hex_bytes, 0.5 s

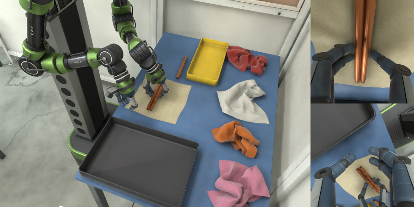R -116 795 679, 0 100 0, -68 0 73, 25, tips 0 -21 145, 12 21 147, -12 21 147. L 3 871 819, 0 100 0, 93 0 -36, 30, tips 0 24 146, 12 -23 147, -12 -23 147. Base. Camera 892, 0 75 66, 100 0 0

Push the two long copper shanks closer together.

800800800800800800CD0800800800800800800800800800800800800800800800C468008008008008167F7800800800800800800
